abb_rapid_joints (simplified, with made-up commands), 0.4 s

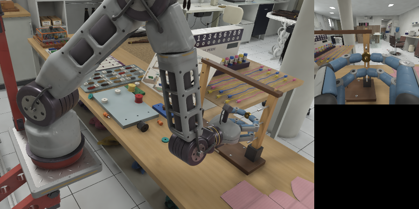R joints 55 36 130 -56 -82 101, 757 -336 232, 100 0 0, 0 -100 1, 15, tips 19 -16 131, 18 15 131, -18 7 130, -18 -6 130. Torso joints 440. Base. Camera 119 -678 648, 54 67 -51, 81 -59 8
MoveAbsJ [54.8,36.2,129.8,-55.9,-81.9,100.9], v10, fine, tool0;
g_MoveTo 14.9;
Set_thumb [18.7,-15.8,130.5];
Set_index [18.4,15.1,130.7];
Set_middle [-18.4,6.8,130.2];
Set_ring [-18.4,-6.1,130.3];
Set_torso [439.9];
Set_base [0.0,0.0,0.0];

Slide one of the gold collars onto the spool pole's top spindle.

MoveAbsJ [51.3,38.0,127.0,-51.7,-82.2,100.8], v80, fine, tool0;
g_MoveTo 0.1;
Set_thumb [18.7,-13.5,129.4];
Set_index [18.4,11.9,129.4];
Set_middle [-18.4,5.7,129.6];
Set_ring [-18.4,-4.0,129.0];
Set_base [0.0,0.2,0.0];
